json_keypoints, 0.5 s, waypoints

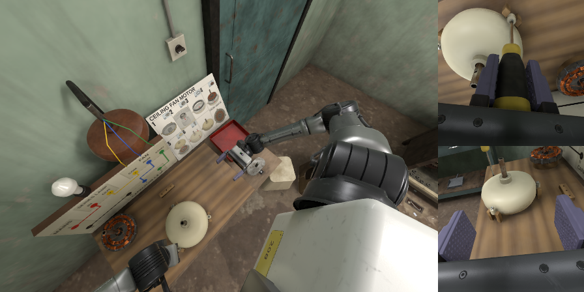R 277 -253 1000, 26 96 -9, 96 -26 0, 94. L 291 116 1018, 0 0 -100, 68 73 0, 29. Base. Camera 193 -52 1675, 23 -37 -90, -85 -53 0
{"right": {"points": [245.8, -368.7, 1010.6, 222.5, -238.4, 1000.2, 332.2, -268.3, 1000.4]}, "left": {"points": [290.9, 115.8, 1138.0, 307.5, 134.0, 1018.1, 274.3, 98.1, 1018.0]}, "base": [0.0, 0.0, 0.000]}

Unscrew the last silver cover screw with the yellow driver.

{"right": {"points": [245.5, -369.0, 1010.6, 222.2, -238.7, 1000.2, 331.9, -268.6, 1000.4]}, "left": {"points": [290.7, 117.5, 1135.1, 289.5, 126.9, 1015.1, 291.8, 107.0, 1015.1]}}
